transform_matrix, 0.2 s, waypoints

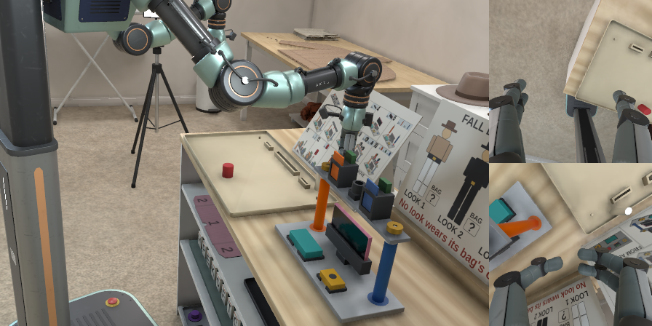R 523 -478 154, 0 0 -100, 76 65 0, 19, tips 0 -19 130, 12 17 131, -12 17 130. L 566 181 217, 0 0 -100, 0 -100 0, 126, tips 0 75 145, 12 -74 147, -12 -74 147. Base. Camera -394 -1214 643, 57 71 -41, 80 -60 8
right matrix: -0.654 0.756 -0.003 0.523 0.756 0.654 -0.003 -0.478 -0.001 -0.004 -1.000 0.154; gripper: 0.019; thumb: 0.000 -0.019 0.130; index: 0.012 0.017 0.131; middle: -0.012 0.017 0.130
left matrix: 1.000 0.001 0.004 0.566 0.001 -1.000 0.000 0.181 0.004 0.000 -1.000 0.217; gripper: 0.126; thumb: 0.000 0.075 0.145; index: 0.012 -0.074 0.147; middle: -0.012 -0.074 0.147
base: 0.000 0.000 0.000

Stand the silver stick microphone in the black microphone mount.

right matrix: -0.607 0.795 0.003 0.545 0.795 0.607 0.003 -0.432 0.000 0.004 -1.000 0.134; index: 0.012 0.018 0.131; middle: -0.012 0.018 0.131
left matrix: 1.000 0.001 -0.002 0.566 0.001 -1.000 0.002 0.181 -0.002 -0.002 -1.000 0.217
